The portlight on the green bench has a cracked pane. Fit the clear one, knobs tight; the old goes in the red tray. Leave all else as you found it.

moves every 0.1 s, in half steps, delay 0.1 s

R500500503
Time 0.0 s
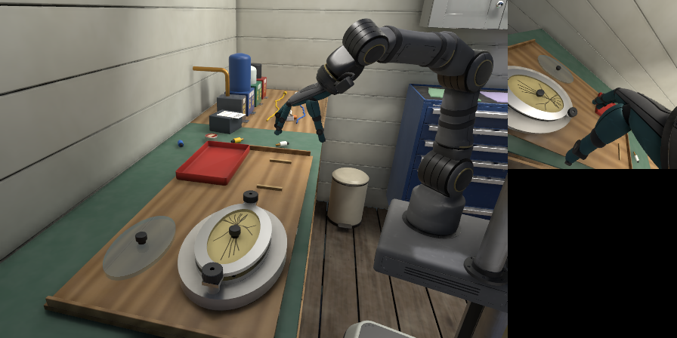C525 R526559424500600500411500546081t513490603i518589604m503590605e620528449

hold
Re503488500
R500500503e504476502
Re506466503
R500500503e506466503
Re504470502
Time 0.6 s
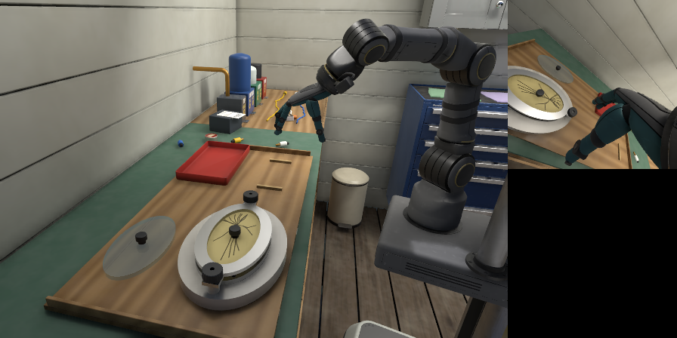C525 R526559424500600500411500546081t513490603i518589604m503590605e621523449

R500498503
hold
hold
hold
B507500507
B518500517
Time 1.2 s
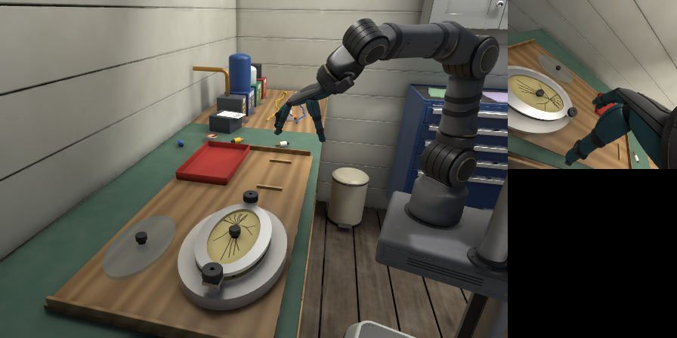C525 R526559424500600500411500546081t513490603i518589604m503590605e620521449

R496502504 B525500523
B520500518
hold
hold
B500500501
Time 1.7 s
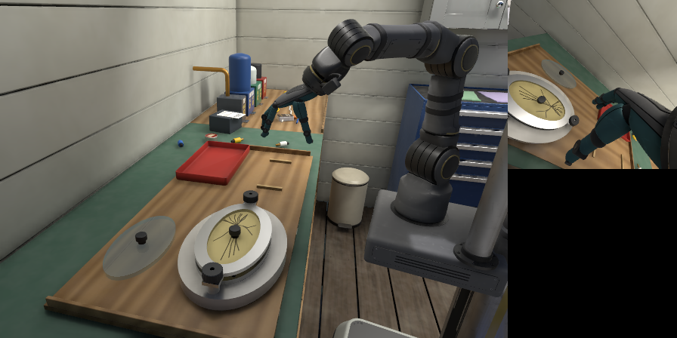C525 R520559422500600500409500541081t513490603i518589604m503590605e614521452

B502500502
B504500503
B505500504
B506500506
B506500506
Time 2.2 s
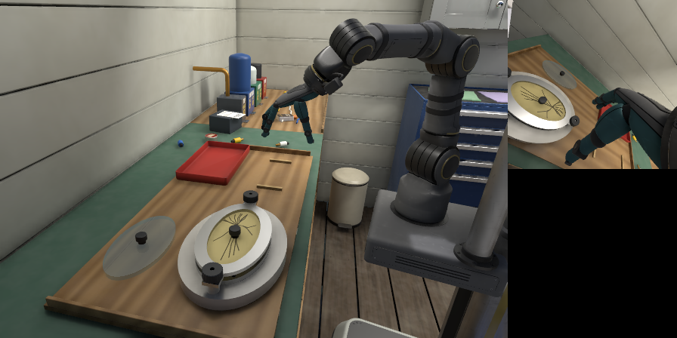C525 R519559421500600500408500540081t513490603i518589604m503590605e612521452

B507500507
B508500507
B509500508
B509500508
B510500509
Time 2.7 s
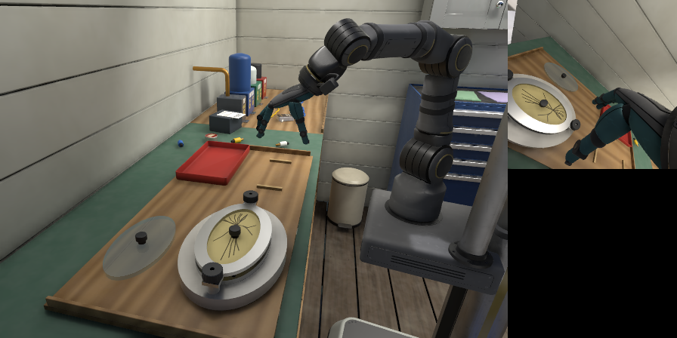C525 R516559420500600500407500538081t513490603i518589604m503590605e608521454

B510500510
B510500510
B511500510
B511500510
B511500511
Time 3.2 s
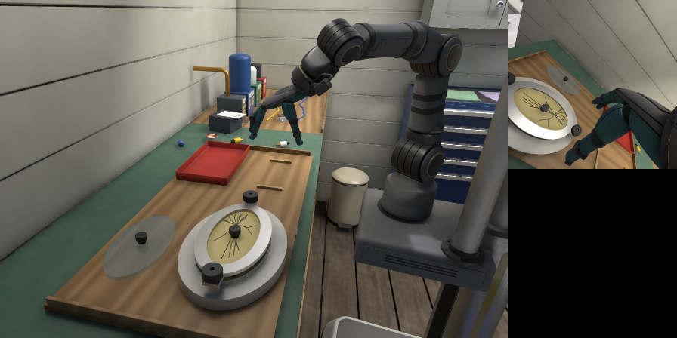C525 R512559418500600500406500535081t513490603i518589604m503590605e603521455

B511500511
B511500510
B511500510
B511500510
B511500510
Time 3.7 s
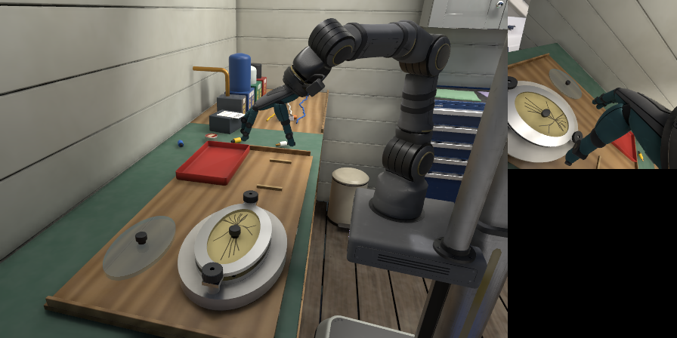C525 R508559416500600500405500531081t513490603i518589604m503590605e597521456

B510500509
B510500509
B509500509
B508500508
B508500507
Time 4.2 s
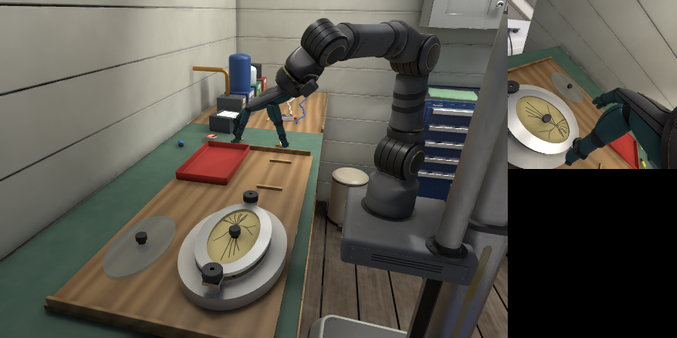C525 R505559414500600500404500528081t513490603i518589604m503590605e592521457

B507500507
B506500506
B505500505
B505500504
B504500504
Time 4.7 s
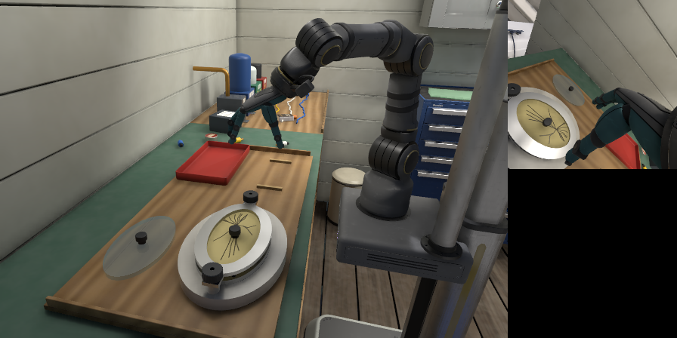C525 R502559412500600500403500526081t513490603i518589604m503590605e589521457

B503500503
hold
hold
hold
hold
hold
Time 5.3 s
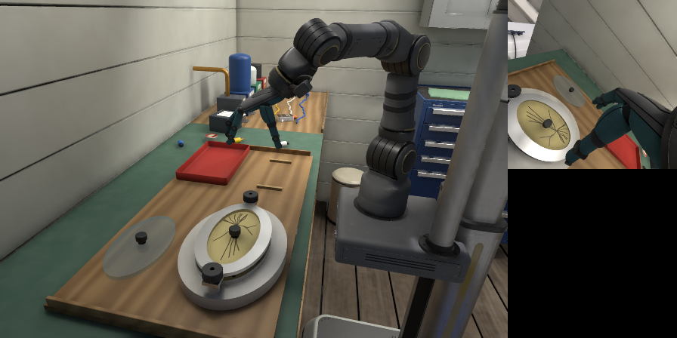C525 R502559412500600500403500525081t513490603i518589604m503590605e589521457

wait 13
R499514514500516500500t500504501i500496501m500496500
R499532528500536500500t500510501i500490501m500490500
R498552545500562500500t500511501i500488501m500488500
R497566557500578500500t500513500i500488500m500488500
R497576565500590500500t500503500i500499500m500499500
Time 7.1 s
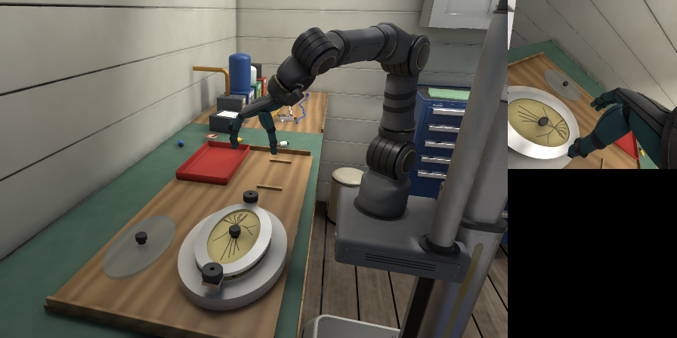C525 R502566417500600500413500549066t513500605i518578606m503579605e586522456

R497582568500594500500t500513500i500493500m500496500
R495584569500596500500t500503500i500497500m500496500
R495582569500596500500t500510500i500494500m500496500
R497580568500594500500t500498500i500500499
R498574564500588500500i500501500m500498500
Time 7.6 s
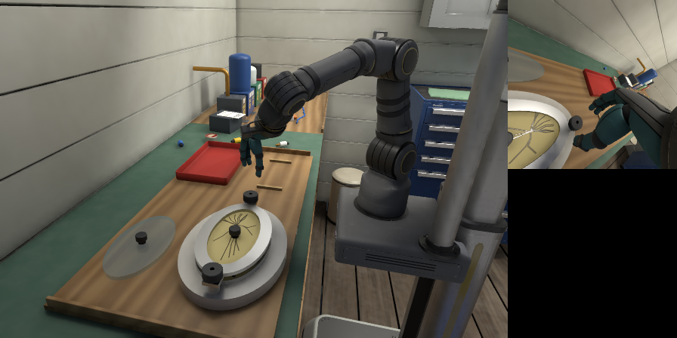C525 R501585432500600500470500595048t513511605i518570606m503573605e575525450

R499562552500572500500
R500548538500556500500m500499500
R499536520500532500500
R500526508
R500520503
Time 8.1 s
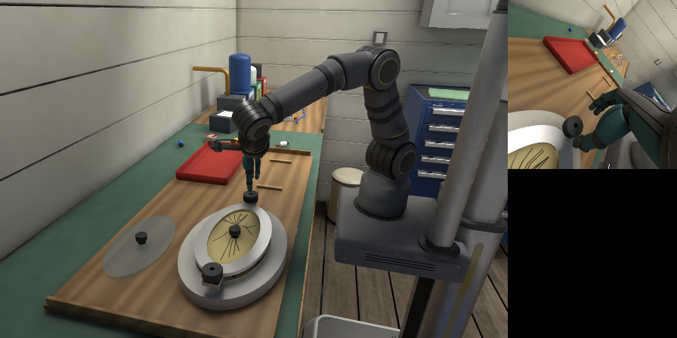C525 R501598441500600500517500599052t513507605i518572606m503572605e567528447

R500516503
hold
hold
hold
hold
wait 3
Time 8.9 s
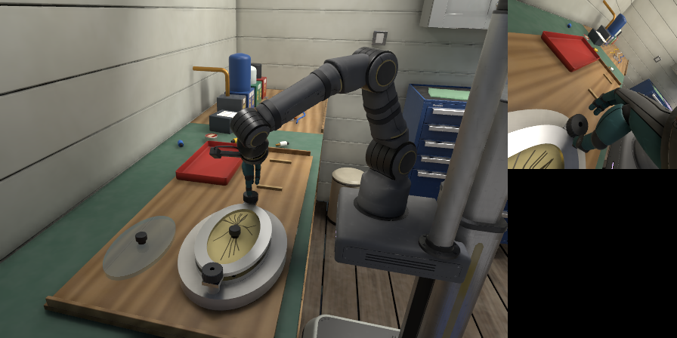C525 R501600441500600500517500599052t513507605i518572606m503572605e567529447

hold
R497514506
R495530507t500507500i500496500m500497500
R495538507t500501500i500499500m500498500
R498534504t500504500i500497500m500498500
R500522503t501516498i500489499m500493499
Rt500503500i500498500m500498500
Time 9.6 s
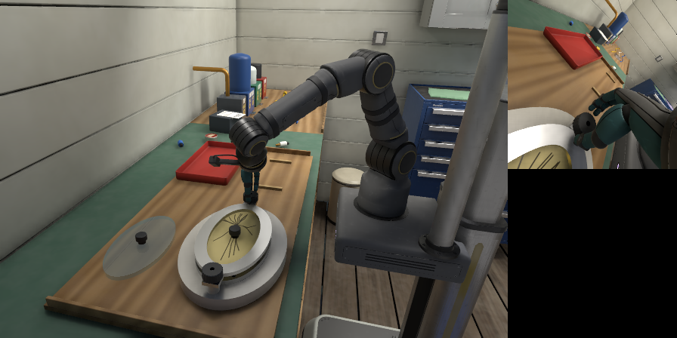C525 R501606442500600500517500599046t513511605i518569606m504569605e565530446

Rt500496500i500502500m500501500
Rt500498500i500497500m500498500
Rm500494500
Rt500500499m500490500
Ri500495500m500495500
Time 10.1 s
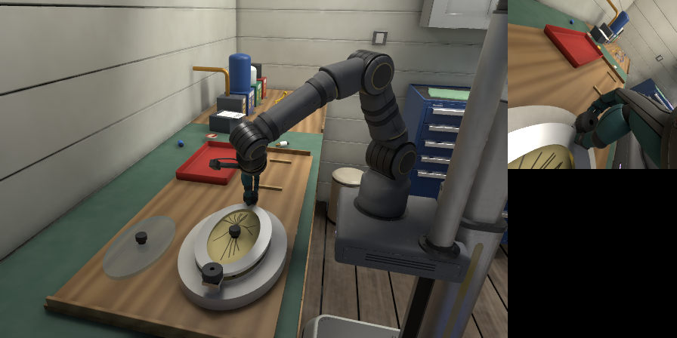C525 R501607442500600500517500599037t513512605i518562605m504562605e565530446

Ri500495500m500495500
Rt500510499i500495499m500499499
Rt501522497i500488497m500495498
Rt503531492i499482494m500492497
Rt503530491i499481493m500491497
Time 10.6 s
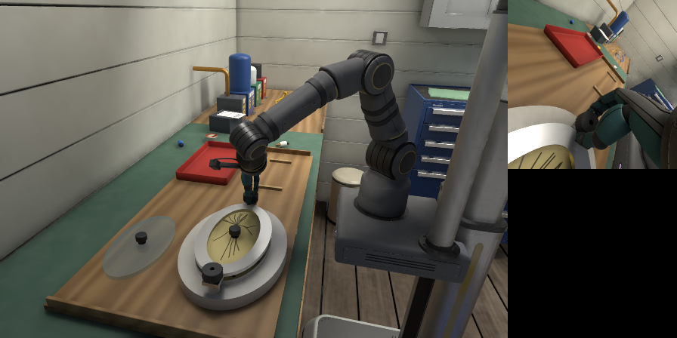C525 R501607442500600500517500599031t512515604i518559605m503559605e565530446

Rt503531490i499479492m500488496
Rt504531490
Ri499479493
Rm501490497
hold
R500498503500498500500
R500498503500488500500
R499498501500474500500
R499498501500458500500
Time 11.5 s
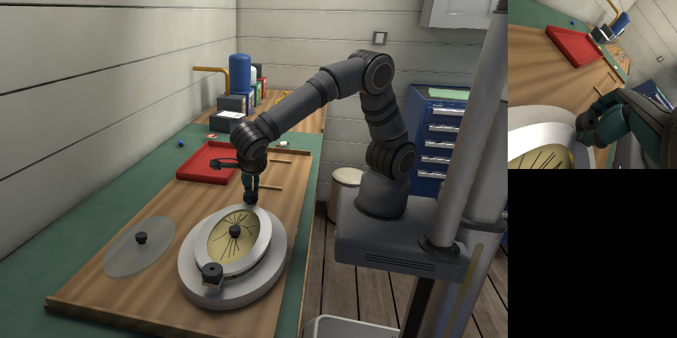C525 R501607442500600500512500599030t513515605i517558605m503558605e566529446

R499498501500444500500
R499498501500430500500
R499498501500418500500
R499498501500408500500
R499498501500402500500
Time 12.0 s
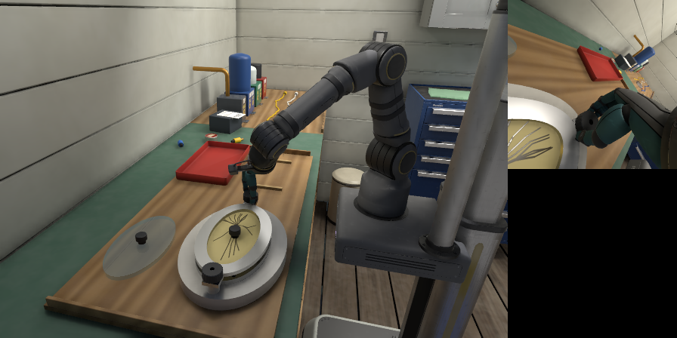C525 R500607442500600500461500592030t513516605i517558605m503558605e577524452

R501498501500404500500
R501498501500412500500t501524493i500484495m501492497
R501498501500434500500t500508499i500494499m500497499
R500498503500456500500t499499500i499500500m500501500
R500498503499478501500t499498500i499501500m500501500
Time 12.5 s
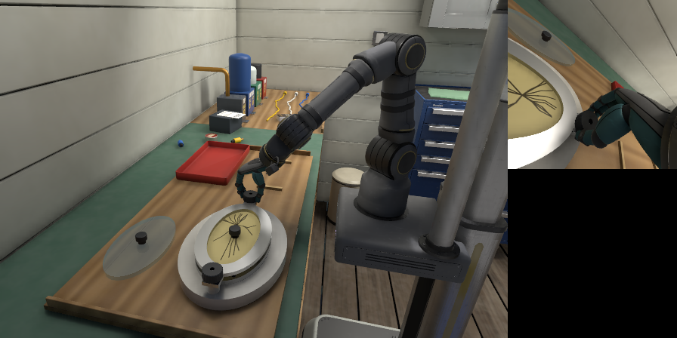C525 R500607442500600500412500548031t515515605i518560606m503558605e588521459

Rt499498500i500501500m500502500
Rt499498500i500502500m500502500
Rt499496500i500505500m500506500
Ri500507500m500507500
Rt499498500i500505500
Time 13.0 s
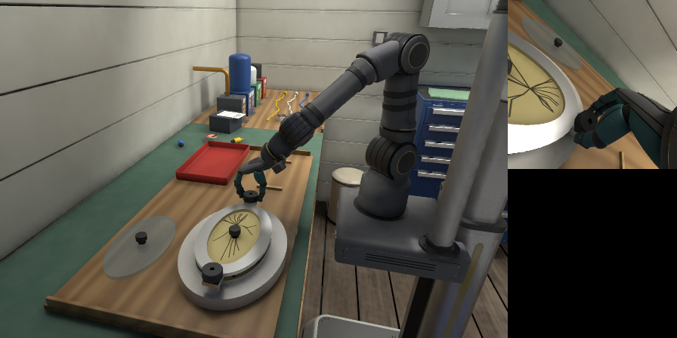C525 R501607442500600500409500542040t513511605i517564606m503563605e589521460

Rt499500500
hold
R500498500t500501500
R503496497
R506494495
R506492492
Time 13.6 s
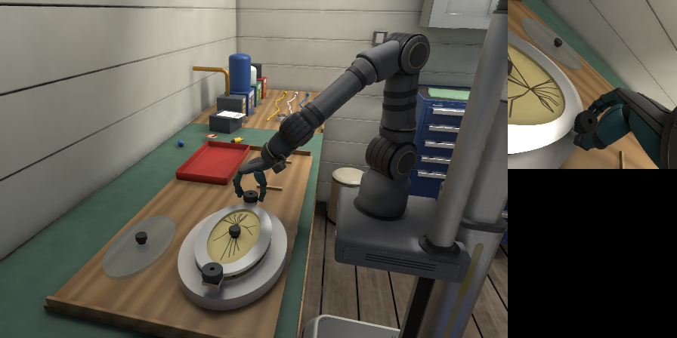C525 R501606441500600500410500543044t513511605i517568606m503567605e589521460

R503494476
R498496459
R511500447
R532500449
R557500470m501495499
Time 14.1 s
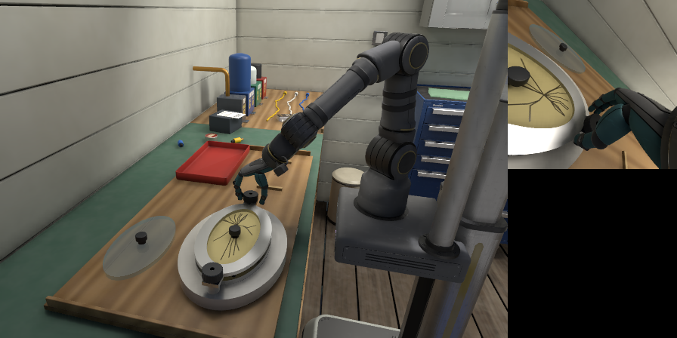C525 R502606434500600500410500543047t513511605i517568606m503573606e588521459

R568498498m500492499
R559498535
R541500563m499495499
R508502574500502497500m499498500
R480502567m499500500
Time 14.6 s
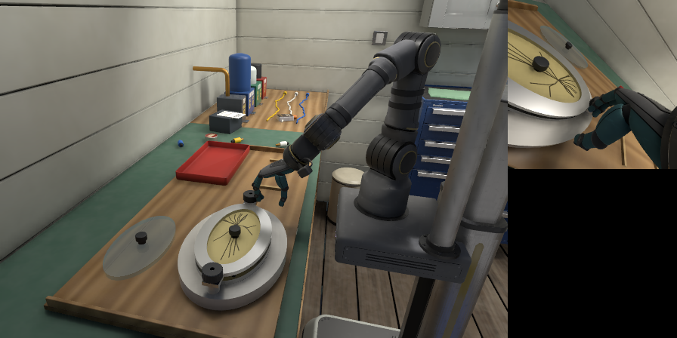C525 R514605437499600500409499542043t513511605i517568606m504565605e599521464

R455500546m499502501
R441500524i501505500m500503501
R439502493i502508500
R449502468i502508500m500501500
R467500449
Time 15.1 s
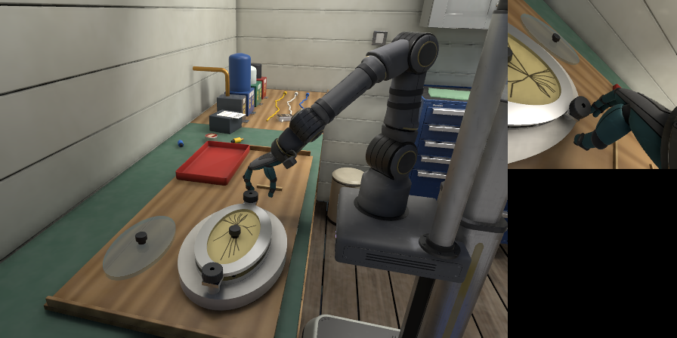C525 R503605443500600500410500543045t513511605i518570605m504567606e591521461

R484498444
R507498445i500498500
R531498448i500497500
R555498469m501494499
R570498496m500492499
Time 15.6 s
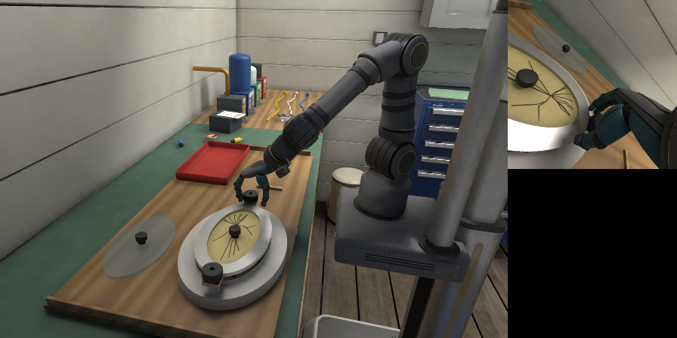C525 R504605431500600500409500543047t513511605i518569605m504573606e589521459

R562500536m500492499
R541500563m499495499
R508502574e531502531
R480502567m499500500
R455500546m499503501
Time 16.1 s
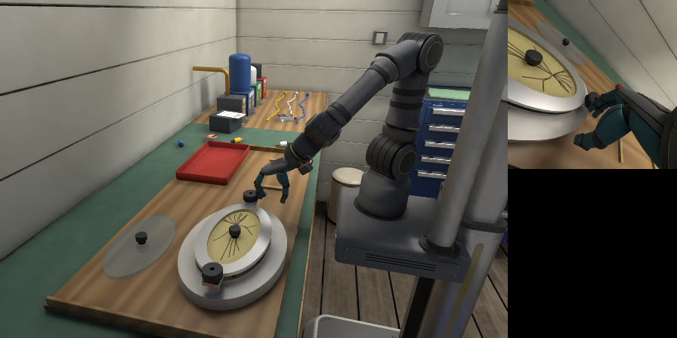C525 R513605441500600500409500542040t513511605i518562605m504564604e599521466

R441502524i500506500
R439502493i500510501
R448500466i501510501
R466500447i502506500m500501500
R483498445i501502500
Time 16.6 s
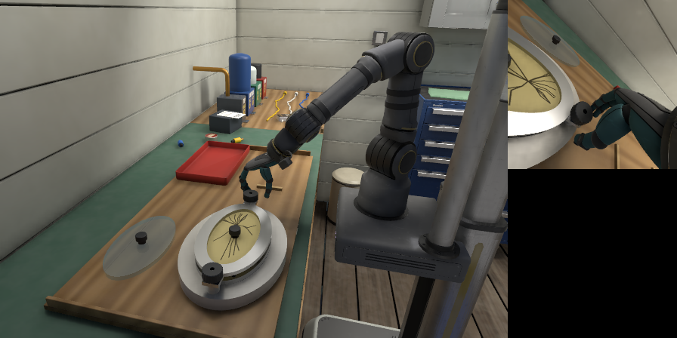C525 R502605440500600500410500543046t513511605i518571606m503568606e589521460

R508498447i500498500
R532498449i500496500m501497499
R557500467m501494499
R570500496m501492499
R561498534m500493499
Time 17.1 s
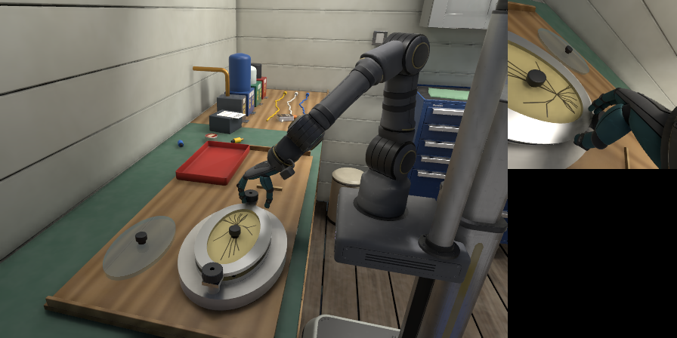C525 R509605431500600500409500542045t513511605i518568605m505569605e592521461

R540498561m499495500
R508502574m499498500
R481502568m499500500
R457500547m499502500
R441500524i500506500m499503500
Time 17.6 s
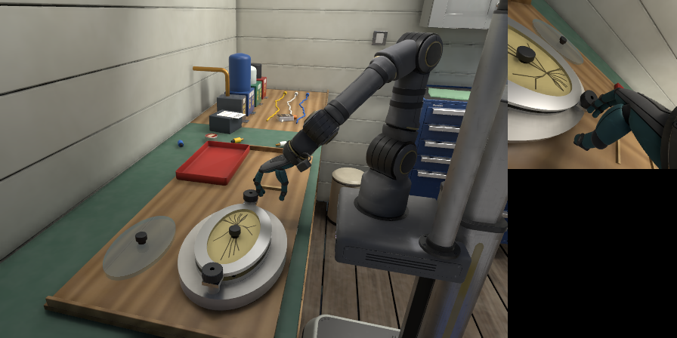C525 R511605444500600500410500543040t513511605i517561605m504565605e598521465

R438500491i500508501
R449500471i501508501
R470500470i502504500
R488500484
Ri500498500
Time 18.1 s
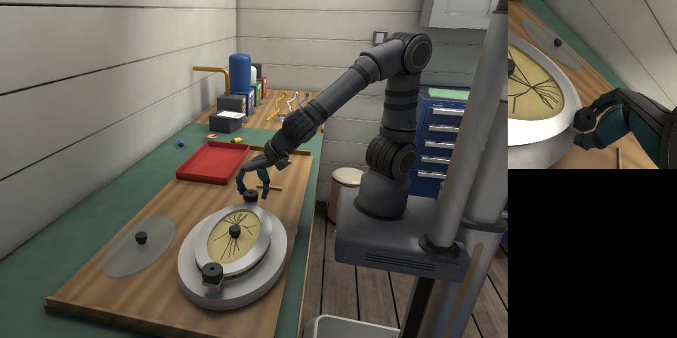C525 R502605441500600500410500543046t513511605i518571605m503568605e590521461

hold
Ri500497500
R499500499
R495500483m501500501
R495500462
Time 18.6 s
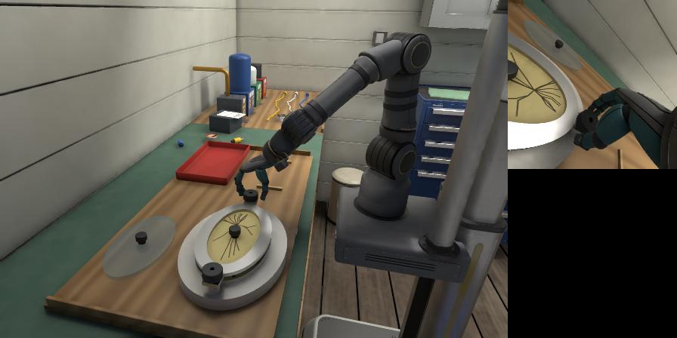C525 R502605440500600500410500543045t513511605i518568605m503569605e589521460

R510498448
R532498449m501496500
R555498471m500495499
R569500499m499493499
R558500534m499496499
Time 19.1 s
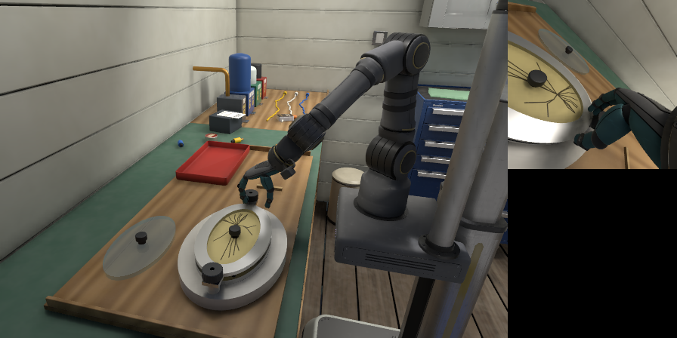C525 R509605431500600500409500542044t513511605i518568605m505568606e592521461

R538500560
R506500573
R480500567m499501500
R455500546m500502500
R439500525i500506500
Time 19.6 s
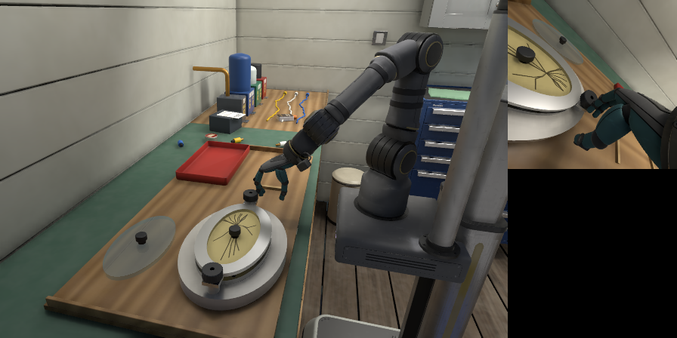C525 R512604443500600500410500543040t513511605i518562605m503566605e598521465

R439502493i500509501
R448500466i501510501
R466500447m500501500
R481498444
R507498445i501498500
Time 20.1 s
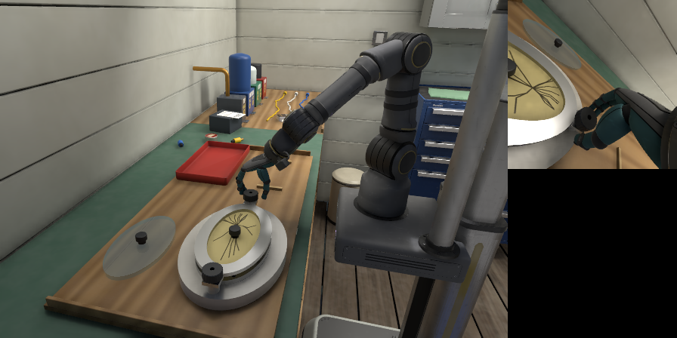C525 R501605438500600500410500543047t513511605i518571606m503571605e589521459

R531498448i500497500m500496500
R555498469
R570500496m500492500
R561500534m499492499
R541500563e547502543
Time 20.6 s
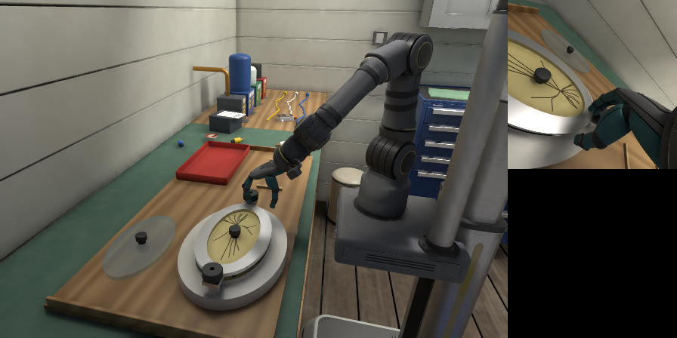C525 R511604431500600500409500542045t513511605i518568606m505568605e595521462

R508502574
R480502567m500501500
R455500546m500503501
R441500524i500505500
R439500493i501508500m500502500
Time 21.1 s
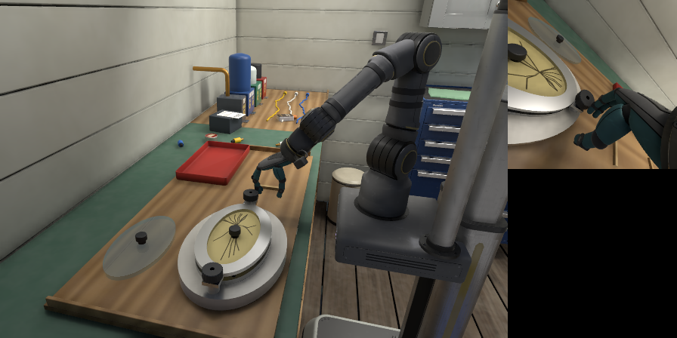C525 R510604445500600500410500543041t513511605i517562605m503566605e596521465

R449500468i502508500
R466500450
R483500443
R507498445i500499500
R532498449i499497500
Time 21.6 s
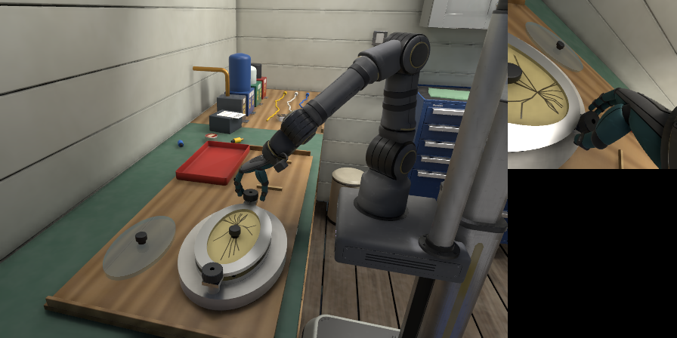C525 R501604436500600500410500543047t513511605i518571605m503571605e588521459

R555498469m500495500
R570500496m500492499
R561500534m499492499
R541500563m499494499
R508502574m499497500
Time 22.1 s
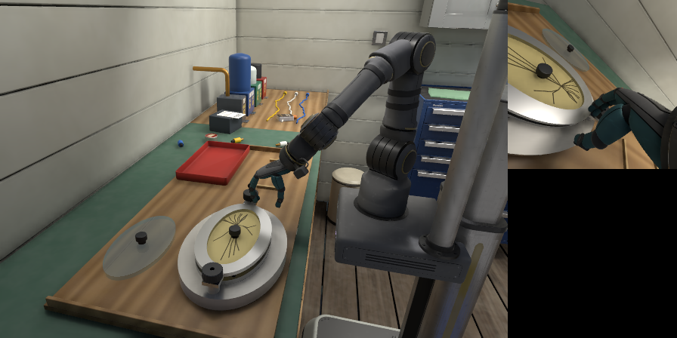C525 R513604434499600500409499542043t513511605i517568605m504565605e597521465

R480502567m499501500
R455500546m500503501
R441502524i501505501
R439502493i501507501
R452502471t500503500i501501500m500499500
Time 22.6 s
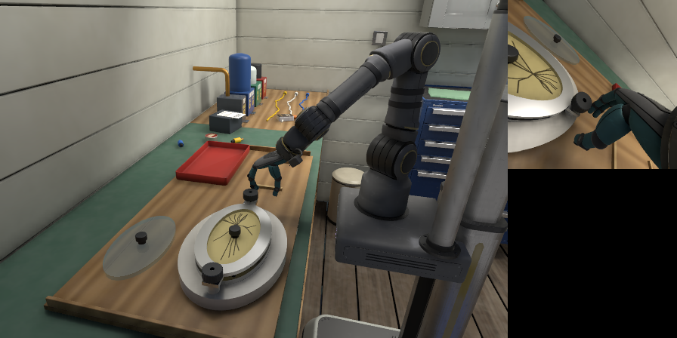C525 R507604445500600500410500543044t513511605i517568606m504567605e594521464

R469502474t500505499i500495499
R483504491t500510499i500491499m500496499
R490506504t501514498i500489499m500495499
R494504505t501514497i500489498m500495498
Rt501510498i500492499m500496499
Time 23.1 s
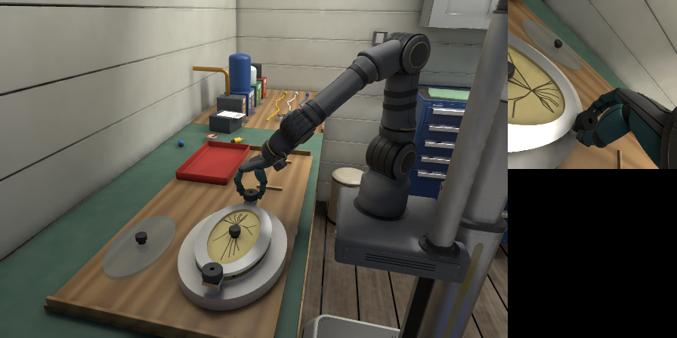C525 R501605441500600500410500543032t513518604i518562605m504563604e589521460

Rt501512498i500491499m500496500
R498498504t501514497i500491498m500496500
R498494504t501516496i499490498m500495499
hold
Rm500496499
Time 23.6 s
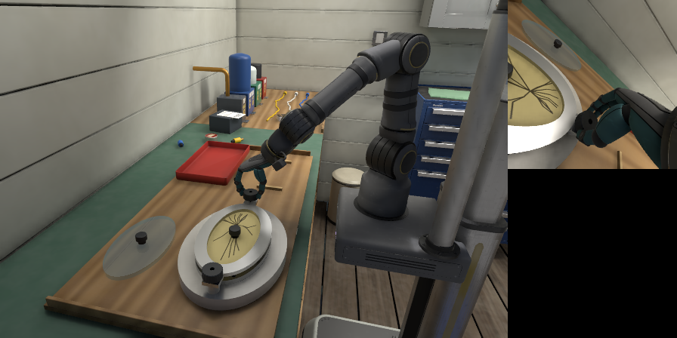C525 R501605441500600500410500543031t513518604i518561605m503562605e589521461

hold
hold
R500474506500502500500
R501454516500506500500
R503454551500512500500
R506480587500514500500
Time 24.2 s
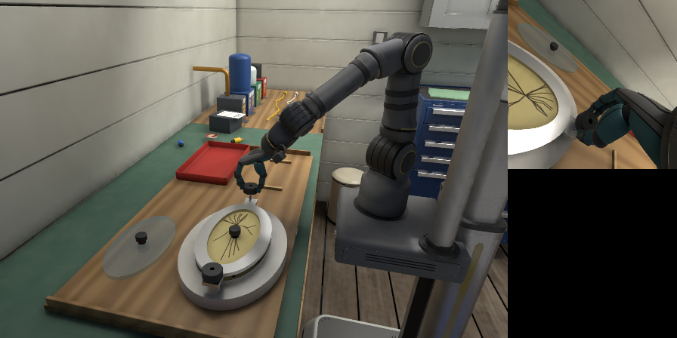C525 R501599445500600500411500546031t513518604i517561605m503562605e592521463

R507526594500516500500
R506566575500518500500
R503592545500516500500
R502596523500514500500
R501582507500510500500
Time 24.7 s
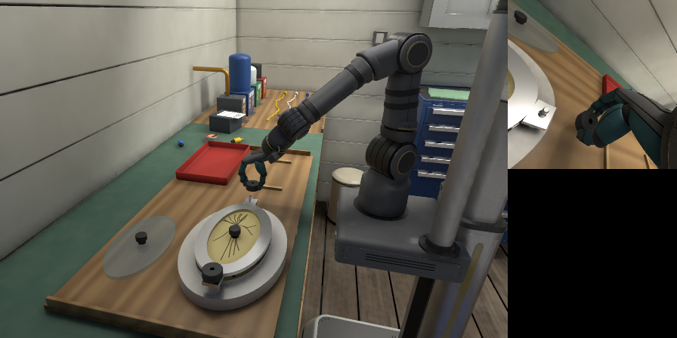C525 R502612459500600500418500557031t513518604i517561605m503562605e589521462

R501562501500508500500
R500538500
R499520501t500512498i500492499m500497499
Rt500504500i500497500m500499500
Rt500499500i500501500m500501500
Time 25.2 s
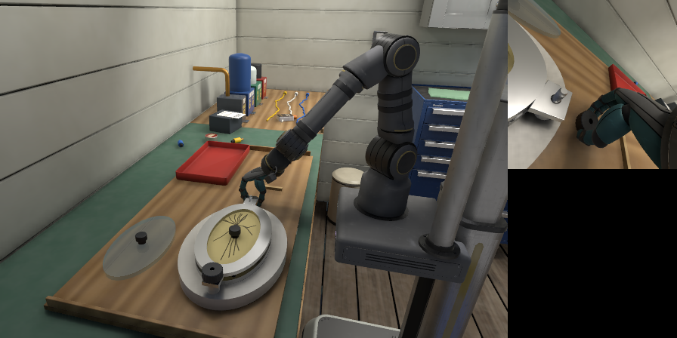C525 R502621459500600500420500559032t513517604i518562605m503562605e582522459

Rt500499500i500501500m500502500
Rt500499500i500502500m500502500
Rt500498500i500503500m500503500
Rt500495500i500505500m500504500
hold
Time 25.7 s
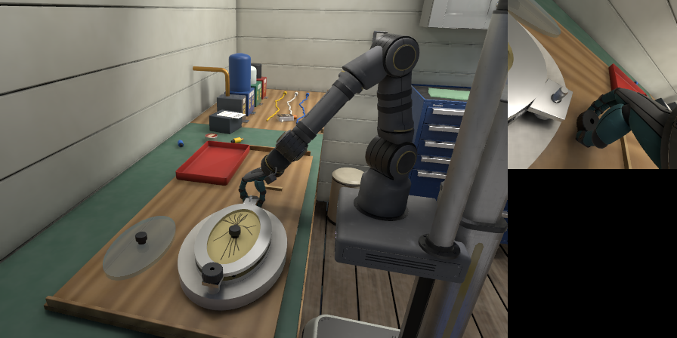C525 R502621460500600500420500559041t513513604i518567605m503567605e582522458

hold
hold
Rt500499500
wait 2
R501474501500498500500
R499444499500496500500
R497410484500490500500
